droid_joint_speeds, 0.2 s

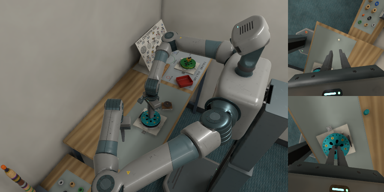R joints 81 13 -106 113 -105 77 43, 450 23 78, 1 0 -100, 87 -50 0, 11. L joints 73 60 -77 125 82 -93 4, 484 310 182, 0 0 -100, 87 50 0, 27. Torso joints 836. Base. Camera 84 754 1139, 33 -59 -73, -87 -49 -1

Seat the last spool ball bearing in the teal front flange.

[0.00, 0.00, 0.00, -0.01, 0.00, 0.00, 0.00, 0.92, 0.00, 0.00, 0.00, 0.00, 0.00, 0.00, 0.00, 0.79, -0.001, 0.000, 0.000, 0.00]
